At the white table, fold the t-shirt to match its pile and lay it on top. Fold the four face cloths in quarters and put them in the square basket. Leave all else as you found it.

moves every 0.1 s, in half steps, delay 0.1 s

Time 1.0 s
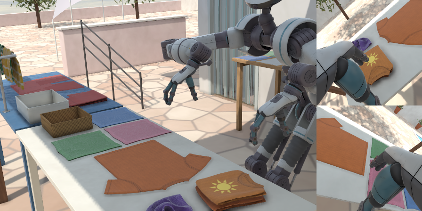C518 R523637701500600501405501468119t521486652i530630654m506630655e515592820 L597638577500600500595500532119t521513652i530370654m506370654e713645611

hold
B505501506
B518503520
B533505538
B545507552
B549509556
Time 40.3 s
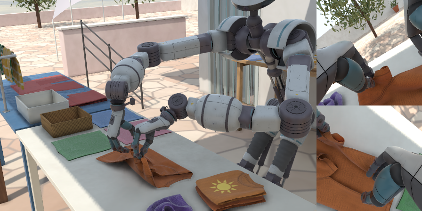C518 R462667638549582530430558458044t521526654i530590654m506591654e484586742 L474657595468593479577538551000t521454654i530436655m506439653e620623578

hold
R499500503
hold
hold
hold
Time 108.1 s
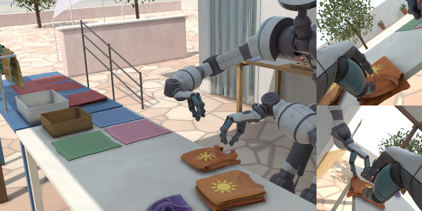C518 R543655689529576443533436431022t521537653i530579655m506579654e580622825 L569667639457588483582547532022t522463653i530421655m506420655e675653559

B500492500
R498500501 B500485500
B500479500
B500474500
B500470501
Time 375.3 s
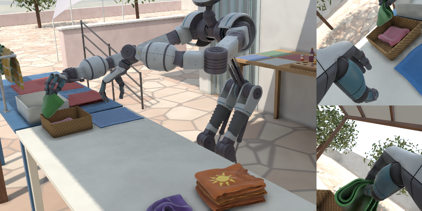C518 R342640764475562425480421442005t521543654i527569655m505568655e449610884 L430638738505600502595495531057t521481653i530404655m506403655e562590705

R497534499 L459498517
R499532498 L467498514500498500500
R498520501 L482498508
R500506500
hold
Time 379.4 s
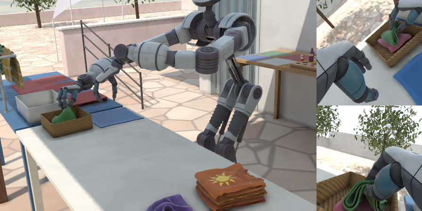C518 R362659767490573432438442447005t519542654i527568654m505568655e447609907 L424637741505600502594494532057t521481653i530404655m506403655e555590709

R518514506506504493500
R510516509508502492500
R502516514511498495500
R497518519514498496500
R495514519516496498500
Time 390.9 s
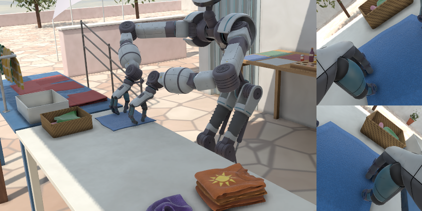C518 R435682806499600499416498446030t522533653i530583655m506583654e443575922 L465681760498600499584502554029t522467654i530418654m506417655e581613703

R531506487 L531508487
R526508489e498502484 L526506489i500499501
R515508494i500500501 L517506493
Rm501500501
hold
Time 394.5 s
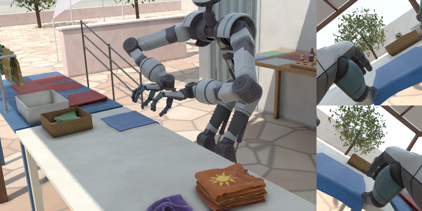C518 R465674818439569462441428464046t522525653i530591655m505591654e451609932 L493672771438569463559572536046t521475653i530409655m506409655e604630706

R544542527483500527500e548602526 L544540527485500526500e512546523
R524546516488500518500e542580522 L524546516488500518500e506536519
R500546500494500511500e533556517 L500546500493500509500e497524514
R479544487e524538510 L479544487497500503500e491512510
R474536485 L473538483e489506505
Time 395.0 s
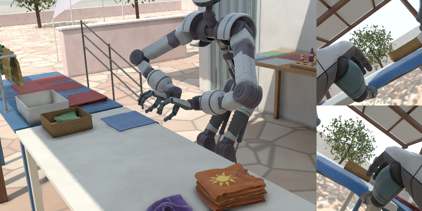C518 R468684820429556457452417471046t522525653i530591655m505591654e461628937 L496683773429556457548583529046t521475653i530409655m506409655e605639711

R484518492 L483518490500500500500
hold
hold
hold
L500502500
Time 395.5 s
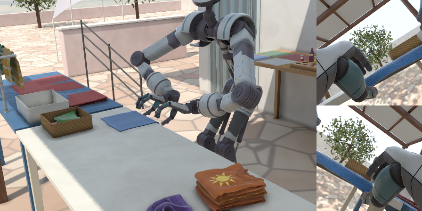C518 R466686819429556457452417471046t522525653i530591655m505591654e461629937 L494685772429556457548583529046t521475653i530409655m506409655e604639711

hold
L500502500
L500502500
hold
hold
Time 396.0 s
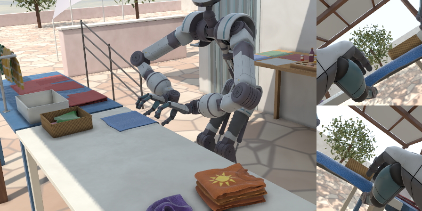C518 R466686819429556457452417471046t522525653i530591655m505591654e461629937 L494685772429556457548583529046t521475653i530409655m506409655e604639711

R494504496499500503500t500499500i500501500m500501500 L495504498499500503500
R491508493498500505500t500495500i500505500m500505500 L491508495498500505500t500504500i500497500m500496500
R487510490496500506500 L486508493496500506500t500505500i500495500m500495500
R485510489496500506500 L483508490496500506500
R480508489496500506500 L482506488496500506500
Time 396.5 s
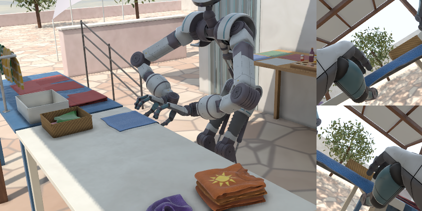C518 R463688817427552456456415473055t521520653i530596655m505596654e461630935 L491687770427552456544586527054t521479653i530405655m506404655e603640712

R480504489496500506500 L482506488496500506500
R480502489497500503500e495498487 L480504489e487496499
R480502489499500503500 L480502489
R483500490 L483498490
R488500492 L486498493
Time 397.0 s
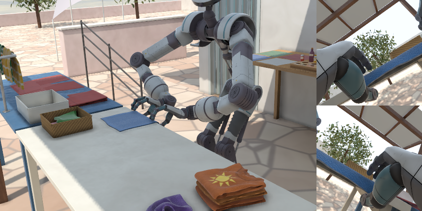C518 R458689813425548455459413474056t521520653i530596655m505596654e460630933 L486687767426549455542587525055t521480653i530404655m506404655e600640712

R494498496
L499500498
hold
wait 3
L500498500
hold
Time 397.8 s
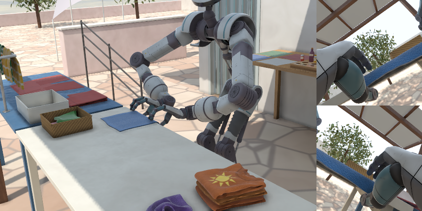C518 R457689813425549455459413474056t521520653i530596655m505596654e460630933 L485687766426549455542587525055t521480653i530404655m506404655e600640712

hold
hold
R500492500 L501492502
R503484501 L503484501
R503480501 L503480501
R501478502e494488502 L503478501e499488492
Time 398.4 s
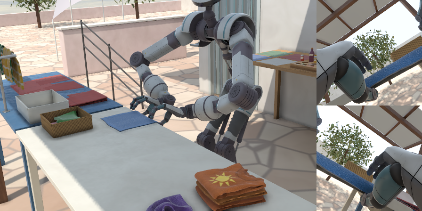C518 R458685813425549455459413474056t521520653i530596655m505596654e460629934 L486684767426549455542587525055t521480653i530404655m506404655e601639712

R500474500e493484503 L500474500
R499472498501500497500e494484507 L497472499
R497474499502500495500e495484509 L497474497501500497500
R497474497502500495500e493482509 L497476497504500494500
R494478496504500494500e494482507 L494478496504500494500
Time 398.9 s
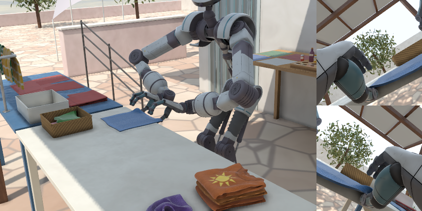C518 R457678813427552455456415473056t521520653i530596655m505596654e458625935 L485677766427552456544585527055t521480653i530404655m506404655e601635709

R491484495504500494500e493484505 L491482495504500494500
R495492498 L495490498502500495500
hold
R500498500 L500500500
hold
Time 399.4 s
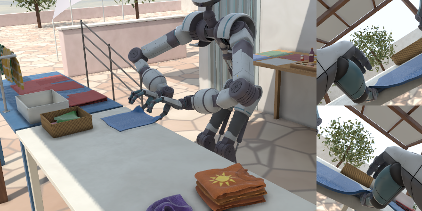C518 R456677812428554456454416472056t521520653i530596655m505596654e457623936 L484675766429555456547584528055t521480653i530404655m506404655e601633708

hold
hold
R500502500501500497500t500505500i500497500m501497500 L500500500502500499500t501495500i500504500m500504500
Rt500507500i500495500m501495500 Lt501493500i500506500m500505500
R503502501501500497500i500495500 L503502501i500506500m500505500
R503504501t500504500i500495500m500496500 L503506503501500497500t500496500i500506500m500505500
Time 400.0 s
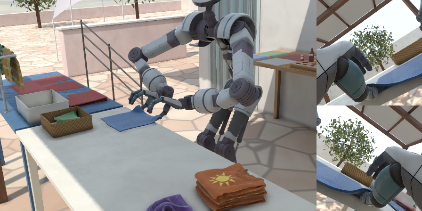C518 R456677813429556457452417471046t522526653i530592655m506592654e457622936 L484675766429555457547583529044t522474653i530409655m506409655e601633708

R503506501502500499500t500504500i500495500m500496500 L503506501t500497500i500506500m500505500
R503506501502500499500i500495500m500496500 L503504501501500497500t500497500i500506500m500505500
R503506503501500497500t500504500i500495500m500496500 L503506501t500496500i500506500m500505500
R503504503501500497500t500504500i500495500m500496500 L503506503501500497500t500496500i500506500m500505500
R503506503t500504500i500495500m500496500 L503506503t500496500i500506500m500505500
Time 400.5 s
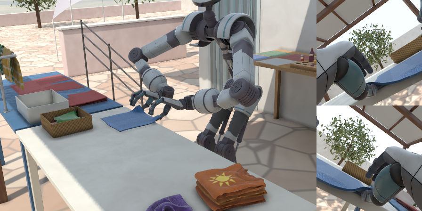C518 R457678813430557457451418470034t522531653i530584655m506586654e458623937 L485677766430557457549582530031t522469653i530419655m506417655e601634708

R505506502t500504500i500495500m500496500 L503504503t500496500i500506500m500505500
R505506502t500504500i500495500m500496500 L504506500t499496500i500506500m500505500
R503506501t500504500i500495500m500496500 L504506500t499496500i500506500m500505500
R503506501t499505500i500495500m500496500 L503506503t500495500i500507500m500506500
R503504503t499505500i500495500m500496500 L503504503t500495500i500507500m500506500
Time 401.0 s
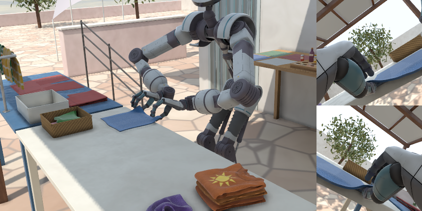C518 R458680814430557457451418470020t522537653i530576655m506579654e458624937 L486679767430558457549582530016t521463653i530429655m506425655e602635709

R503504503t500505500i500495500m500496500 L503504503t500495500i500507500m500506500
R503504503t500505500i500495500m500496500 L503506503t500495500i500507499m500506500
R503504501t500505500i500495500m500496500 Lt500495500i500507499m500506500
Rt500505500i500494500m499496500 Lt500495500m500506500
Rt500505500i500494500m499496500 Lt500494499m500506499
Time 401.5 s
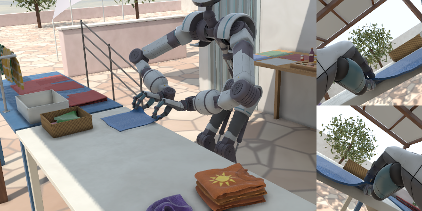C518 R459681814430557457451418470005t521545653i530568655m506573654e459625937 L487679767430558457549582530002t522457654i530436655m506434655e602635709

Rt500505500i500494500m500496501 Lt500497499i500503499m500503499
Rt500506499i500493498m500495500 Lt501484495i499512496m500504498
Rt500508499i500494498m500495500 Lt503471489i498521491m500508495
Rt500504499i500496499m500494500 L502500499t504461483i498527487m501511493
Rm500495500 Lm501510494
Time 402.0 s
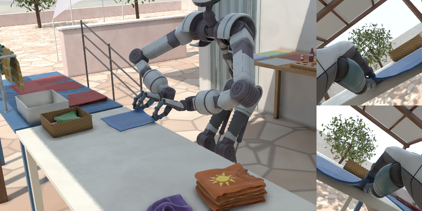C518 R459681814430557457451418470000t521546655i530567656m506566655e459625937 L487679767430558457549582530000t523456654i532437655m506439653e602635709

Rt500506498m500499499
Rt502520494i499487495m501496497
R500498500t504533487i498479491m501492495 L500498500
R497486499t505542481i498473487m501488494e495488498 L497486499
R497474497501500497500 L495474498502500499500
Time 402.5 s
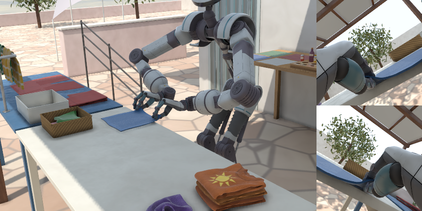C518 R459680814430557457451418470000t520549654i534562655m506564654e458624937 L487678767430558457549582530000t522455654i530436655m506439653e602635709

R491464495504500494500 L491466495504500494500e495478487
R489464494507500491500m501489494 L488462492505500491500e493472483
R482456488509500485500 L480456489509500485500e492464482
R477454486511500480500 L476456484513500479500e492458480
R472456484514500477500 L473456483514500477500e488456481
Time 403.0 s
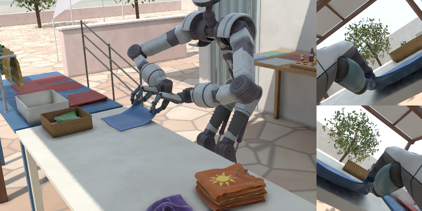C518 R454669811439569463441428464000t518550653i530564655m505564654e455615939 L482667765439570463560572536000t522455654i530436655m506439653e600626704

R469460483516500476500 L470460480514500477500e484456483
R466462480515500474500 L465462478513500475500t504462483e480454484
R462468477515500474500 L462466477515500474500e477452486
R460470476515500474500 L459470474515500474500e475452487
R459478474515500474500 L458478472517500473500e474456489
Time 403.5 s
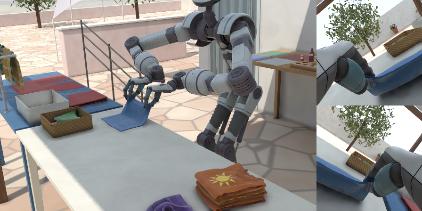C518 R446661806455585473427448456000t518550653i530564655m505564654e450601938 L474660760455585472573553544000t522456654i530437655m506439653e595614700

R456482473517500473500 L456484473517500473500e469458493
R454486474516500472500 L456486473517500473500e467458494
R454488474516500472500 L455490471516500472500
R454492474516500472500e486460471 L454494472518500471500
R454494472516500472500e486460467 L454496472517500473500m501509495
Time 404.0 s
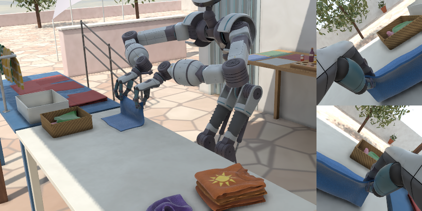C518 R435659800479597487417475450000t518551653i530564655m505565654e446589932 L463657753479597487583524550000t522456654i530437655m506439653e586604699

R454502472516500472500e488468460 L455502469517500473500
R454510472517500473500e488478455 L455510469517498473500
R456516473515500474500e489484453 L455516471515498474500
R457520475515500474500 L457520475515500474500
R460522478515500474500 L461522475515500474500
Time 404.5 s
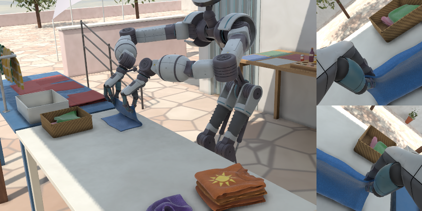C518 R423663792507600504415508448000t518551653i530564655m505565654e443583919 L451661746507600504585492552000t522456654i530437655m505439653e574599702

R466524480514500477500 L465526478514500477500
R468528481513500479500 L468528481513500479500
R472530484513500479500 L473530481513500479500
R474530485511500480500 L475530482511500480500
R479530485510500483500e499508451 L479530485509500481500
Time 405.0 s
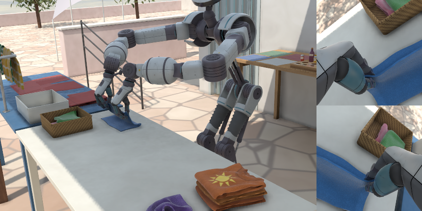C518 R416670788526595515419530450000t518551653i530565655m505565654e442586905 L445668741526595516582470549000t522456654i530437655m505439653e562600708

R480530489511500485500e500508454 L480530489510500483500
R481526491509500485500e502510458 L485528489509500485500
R486524493508500488500 L488524492506500489500
R493512494504500494500 L491512495504500494500
R498504501
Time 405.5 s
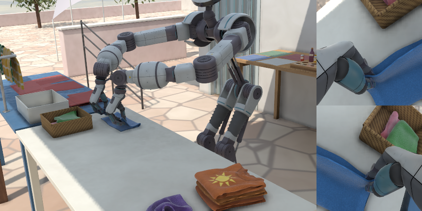C518 R413676786538590523423544453000t518551653i530565655m505565654e442588895 L441675739538590523577456546000t522456654i530437655m505439653e553602713

hold
L503498501498500501500
hold
hold
R503492501499500503500 L503494501499500503500
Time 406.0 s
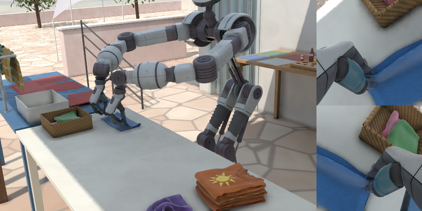C518 R413676786537590522423543453000t518551653i530565655m505565654e442588895 L441674739537590523577456547000t522456654i530437655m505439653e553602713

R509484505498500505500 L506484504496500506500e512486488
R512476508496500506500 L511476506494500507500
R515474511495500509500 L515474509495500509500
R517474510495500509500 L515478511497500508500
R520476511495500509500 L516476508495500509500
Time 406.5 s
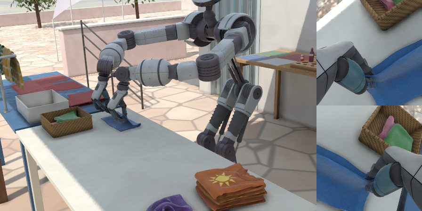C518 R416669788530594519420535451000t518551653i530565655m505565654e442585902 L444668741530594519580465549000t522456654i530437655m505439653e558599709

R522474512494500511500 L521472513494500511500
R527474517492500512500 L527472517492500512500
R530476520491500510500e501486539 L526476515493500509500
R532482519495500509500e501486534 L521482513495500509500
R532494519e502494525 L513490510
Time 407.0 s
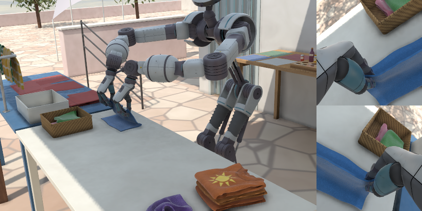C518 R423664792521597513417524450000t518551653i530565655m505565654e442582912 L449662745521597513583476551000t522456654i530437655m505439653e566598705

R529506518e502502521 L505500502
R510514504502500495500e501504502 L493510494502500495500
R490520491503500492500 L485518489505500491500
R473524483506500489500 L474526485506500489500
R468528481508500488500 L471532482508500488500
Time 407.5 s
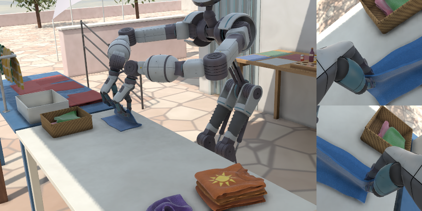C518 R423668792527595516419531451000t518551653i530565655m505565654e442583911 L446666743527595516581469550000t522456654i530437655m505439653e563599707

R471528482508500488500 L473532483508500488500
R476526484506500489500 L479528485506500489500e468504518
R480524489506500489500 L483524490504500490500e473504518
R484522492507500491500 L485522491505500491500e475504517
R486518493506500493500 L488522492505500491500
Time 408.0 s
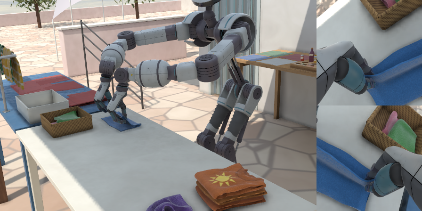C518 R418674789536591522422542453000t518551653i530565655m505565654e442587900 L442673740536591522578458547000t522456654i530437655m505439653e555601712

R491518493504500494500 L491518495504500494500
R494510496 L497510497503500497500
hold
R501500502500500500500
hold
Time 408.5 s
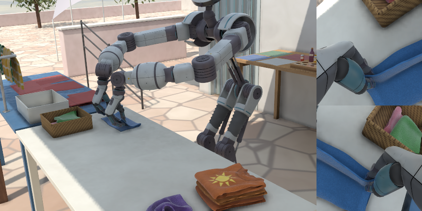C518 R417677788539589523424545454000t518551653i530565655m505565654e442589897 L441675739539589524576455546000t522456654i530437655m505439653e552602714

hold
R499500498
hold
hold
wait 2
R496504500501500497500 L497504499501500497500
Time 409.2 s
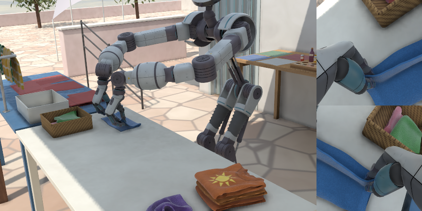C518 R417677788539589523424545454000t518551653i530565655m505565654e442589897 L441675739539589524576455546000t522456654i530437655m505439653e553602714

R491506495503500497500 L495506498
R488508492504500494500 L494508496502500495500
R488508492504500494500 L496510495504500494500
R488510492504500494500 L494510496504500494500
R486510493503500497500e501500476 L494510496502500495500
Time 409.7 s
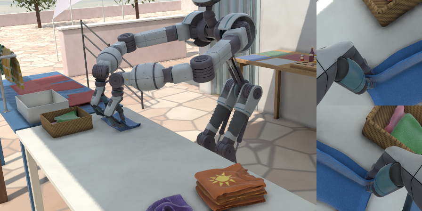C518 R414679787543586526426551455000t518551653i530565655m505565654e443591892 L440677739542587526574450545000t522456654i530437655m505439653e549603716

R488508492503500497500 L495506498502500495500
R491504495503500497500 L497506497502500495500
R495502498
hold
hold
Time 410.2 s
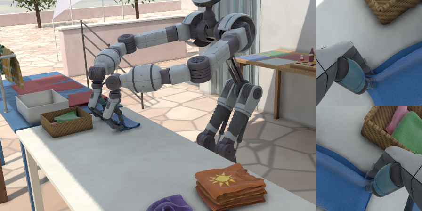C518 R412680785545585528427553456000t518551653i530565655m505565654e443591888 L439678738545585528572447544000t522456654i530437655m505439653e547603718

R500500500
hold
R497500499t507533485i498476489m501490495 Lt504465485i498524489m501507496
R497498497t505514494i499494497m501501498 L497500497t502482492i500505497m501495499
R494496496t503490499i499512499m501514500 L494498496t500504498i500487499m500481501
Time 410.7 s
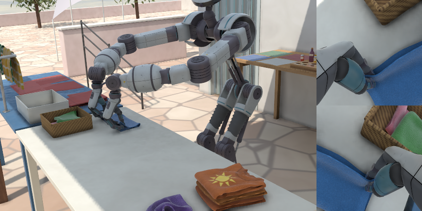C518 R412680785545585528427553456000t518551652i531566656m505568654e443591888 L439678738545585528572447544000t522455653i531435655m506435653e547603718

R494496496t503480500i499519500m501518500 L494496496t499514500i499479500m500478502
R492496497t504477501i499522499m500517500 L494496496t500517501i499480499m500481502
R492498497t501486501i500512499m500509500 L495496498t500511501i499488500m500492501
R493496494t500496500i500503499m500502500 L495496498
R494498496i500499500 L494496496i500498501
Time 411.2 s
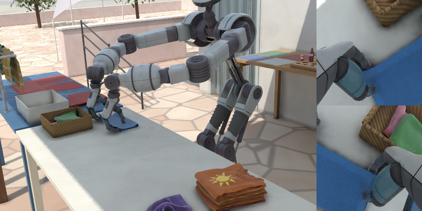C518 R410679784545585528427553456036t522530653i530586654m506586654e444591886 L437677737545585528572447544035t522470653i529415654m506414655e545603719

R494498496t500501500 L494498496
Lt500499500
L500500500i500501500
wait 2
R496500500496500506500 L497502497496500506500
R492502497492500512500 L494504496494500511500
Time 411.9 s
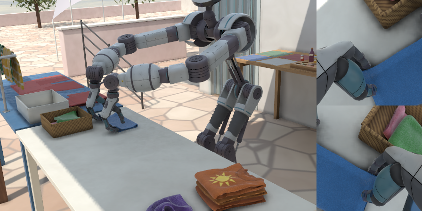C518 R409679783544586527426551455034t522531653i530586654m506585654e443591886 L436677736544586527573449545034t522469653i529415655m506415655e545603719

R494502496491500515500 L493502499492500516500
R496502495489500515500 L494500500490500517500
R497500497488500518500 L496500500490500517500e525496483
R497500499489500520500 L497500499489500520500
R500492500487498521500 L502494499487502521500
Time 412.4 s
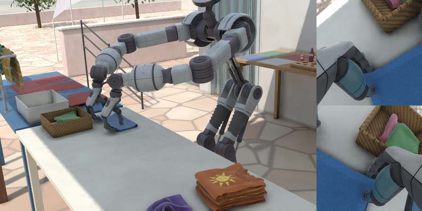C518 R407679782531593519420536452034t522531653i530586654m506585654e443590893 L434678735531593519579463549034t522469653i529415655m506415655e552602714

R503484503485498521500e496486543 L506486500488502522500
R504468505485494521500 L510468498488500522500
R509458505487488521500 L517456495488500522500
R510462504489484515500 L533454495488500524500e561486464
R510470502491482510500 L542458496490500522500e567486463
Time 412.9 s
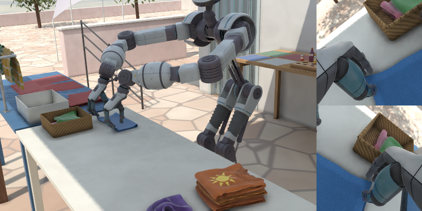C518 R407671783509599507420512441034t522531653i530586654m506585654e442586905 L437669734508600505585490551034t522469653i529415655m506415655e565600706

R506486500496486506500 L531474496495500513500e543492478
hold
hold
R498502501
hold
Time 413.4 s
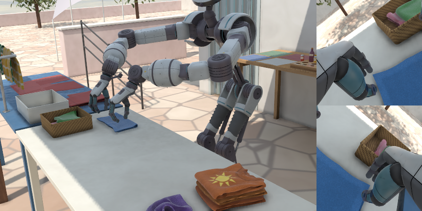C518 R408670782506600506423509436034t522531653i530586654m506585654e442585907 L441666733502600503586497552034t522469653i529415655m506415655e570599703

hold
L502498499
R500500500 L502500499
R500500500
hold
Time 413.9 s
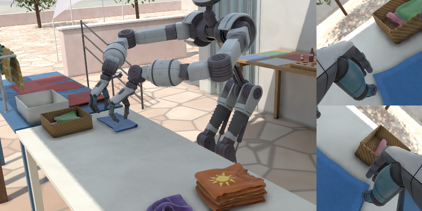C518 R408669782507600506423509436034t522531653i530586654m506585654e442585907 L441666733502600503586497552034t522469653i529415655m506415655e570599703

hold
R508490499496486502500t500497500i500503500m500503500 L539482501498500512500t500502500i500498500m500498500
R516482496493470505500t500493500i500506500m500507500 L576466505496500521500t500506500i500495500m500495500
R522480495494466507500t500491500i500509500m500510500e500488522 L590468514494500526500t500509500i500492500m500492500e607502466
R523484493495466504500t500490500i500510500m500510500 L587482527494502526500t500509500i500491500m500491500e598508476
